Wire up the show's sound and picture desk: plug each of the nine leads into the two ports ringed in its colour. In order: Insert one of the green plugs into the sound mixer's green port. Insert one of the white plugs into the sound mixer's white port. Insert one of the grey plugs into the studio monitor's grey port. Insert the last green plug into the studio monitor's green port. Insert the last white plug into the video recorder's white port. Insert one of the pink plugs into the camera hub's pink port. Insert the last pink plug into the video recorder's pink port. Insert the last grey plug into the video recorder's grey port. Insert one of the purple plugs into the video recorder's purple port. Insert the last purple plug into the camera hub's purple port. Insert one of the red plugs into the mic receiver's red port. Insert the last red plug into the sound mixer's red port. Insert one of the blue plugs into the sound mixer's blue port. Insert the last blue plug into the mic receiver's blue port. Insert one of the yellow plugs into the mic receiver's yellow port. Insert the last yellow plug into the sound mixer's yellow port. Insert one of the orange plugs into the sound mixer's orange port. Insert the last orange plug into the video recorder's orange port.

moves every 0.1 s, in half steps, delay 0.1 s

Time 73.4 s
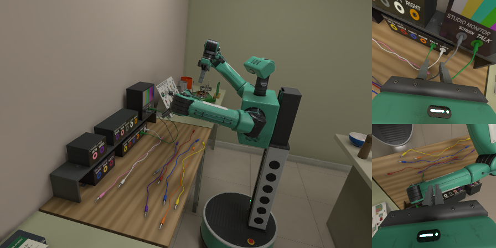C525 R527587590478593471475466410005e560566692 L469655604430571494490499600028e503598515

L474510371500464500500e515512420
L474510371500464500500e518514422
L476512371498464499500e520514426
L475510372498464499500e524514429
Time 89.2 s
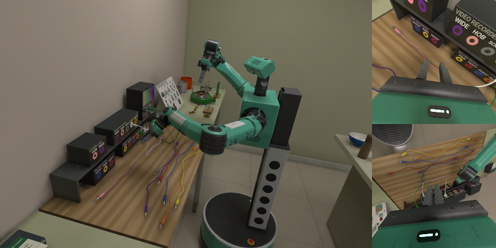C525 R527587590478593471475466410005e560566692 L449659519433571478468499595028e537610453

L479514377500460500500
L479512377499460502500e519510484
L479512380497462500500e511504491
L477516383500462500500e500502500
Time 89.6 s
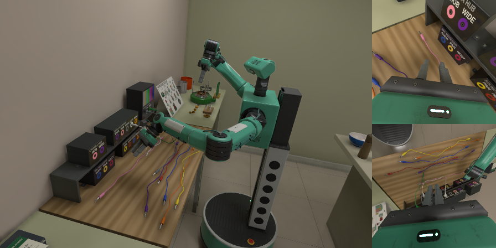C525 R527587590478593471475466410005e560566692 L443662493442571459442499582028e541613450

L470528390500460500500
L455542407500460500500
L441560434500462500500
L433570463500464500500
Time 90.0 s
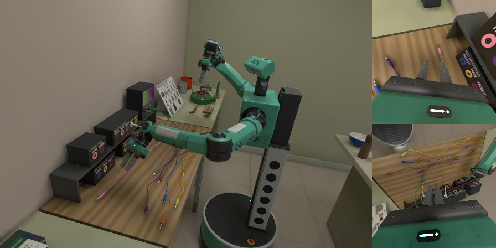C525 R528587590478593471475466410005e560566692 L435670471456571445421500562028e535615454

L435572488497468500500
L445564505499474502500
L459548510499484502500
L473530508500492500500
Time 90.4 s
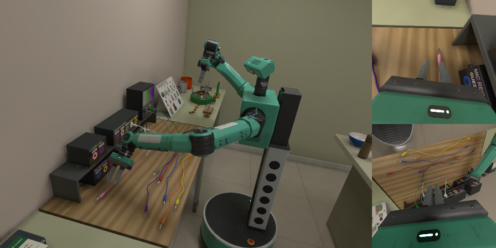C525 R527587590478593471475466410005e560566692 L422684468469571436410500543028e521619468

L487514505
L495504504
hold
hold
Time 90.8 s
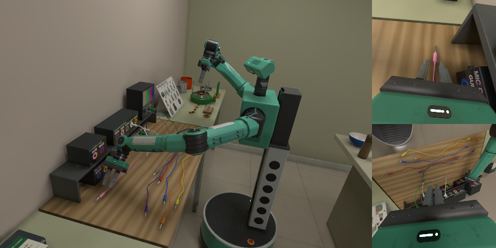C525 R528587590478593471475466410005e560566692 L419688468471571436409500542028e519621471

hold
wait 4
L499500492500498503500
L491506481500494503500
L488518472500492500500
